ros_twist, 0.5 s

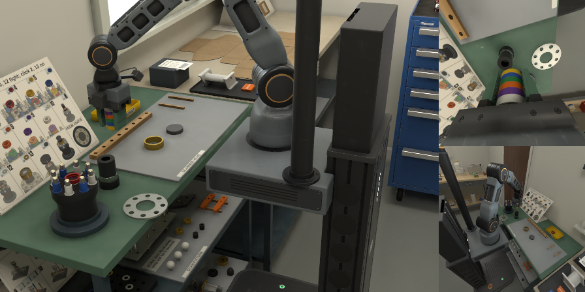R 430 208 1008, 0 0 -100, -100 8 0, 37. Base. Camera -353 1289 1626, 36 -80 -47, -92 -40 -3

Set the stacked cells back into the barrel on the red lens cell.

twist: {linear: {x: -0.001, y: 0.224, z: 0.072}, angular: {x: -0.01, y: 0.00, z: 0.60}}
gripper: {position: 0.022}
cmd_vel: {linear: {x: 0.000, y: 0.000}, angular: {z: 0.000}}
